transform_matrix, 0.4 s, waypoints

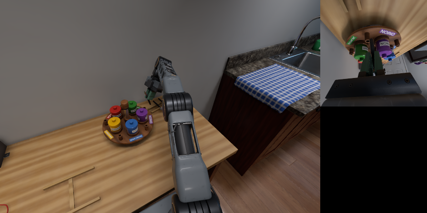R 621 -116 156, -14 52 -84, -97 -26 0, 8. Base. Camera 15 128 660, 67 -34 -66, -46 -89 0
matrix: 0.217 -0.966 -0.143 0.621 -0.813 -0.260 0.521 -0.116 -0.540 0.003 -0.841 0.156; gripper: 0.008
base: 0.000 0.000 0.000

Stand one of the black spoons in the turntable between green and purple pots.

matrix: 0.015 -1.000 -0.021 0.629 -0.660 -0.026 0.751 -0.098 -0.751 0.003 -0.660 0.157; gripper: 0.000
